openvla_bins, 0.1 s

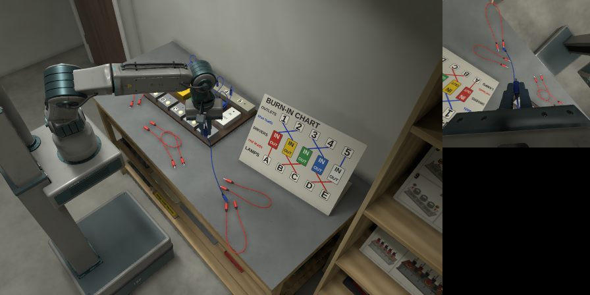R -50 -55 1156, 2 63 77, -100 3 -1, 11. Base. Camera 1164, -1 -66 -75

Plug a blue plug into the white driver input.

122 119 116 134 138 138 0 128 128 128
